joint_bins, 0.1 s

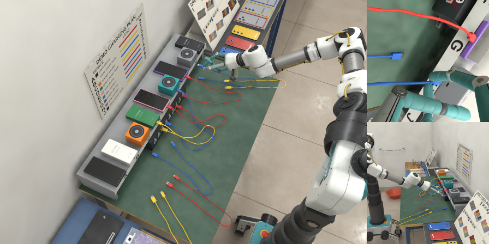R joints 44 81 -79 99 9 -18 79, 647 -511 113, 79 2 -61, 61 1 79, 36, tips 0 53 154, 8 4 198, -9 6 199. Torso joints 434. Base. Camera 223 572 1385, 25 -49 -83, -90 -44 -1

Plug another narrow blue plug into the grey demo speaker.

128 128 128 128 128 128 128 31 128 128 128 128 128 128 128 128 128 128 128 128 128
